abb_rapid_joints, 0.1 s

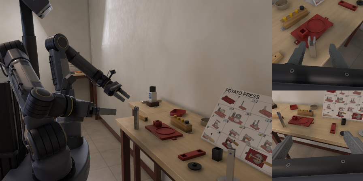R joints 59 -44 -4 142 60 88 63, 257 -207 276, 77 58 -27, 61 -79 3, 110. L joints 64 -14 16 127 59 57 57, 370 319 190, 73 -41 -55, -54 -84 -9, 50. Torso joints 521. Base. Camera 293 -1013 500, 10 98 -20, 99 -11 -2
T_ROB_R: MoveAbsJ [59.0,-44.3,-4.2,141.8,60.1,88.1,62.5], vmax, fine, tool0;
T_ROB_R: g_MoveTo 110.0;
T_ROB_L: MoveAbsJ [64.2,-13.7,16.0,126.8,59.4,56.7,56.8], vmax, fine, tool0;
T_ROB_L: g_MoveTo 50.1;
Set_torso [520.9];
Set_base [0.0,0.0,0.0];

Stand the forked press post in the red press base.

T_ROB_R: MoveAbsJ [59.0,-44.4,-4.1,141.8,60.1,88.1,62.6], vmax, fine, tool0;
T_ROB_L: MoveAbsJ [63.1,-4.8,22.3,122.6,52.6,47.4,66.5], vmax, fine, tool0;
T_ROB_L: g_MoveTo 49.7;
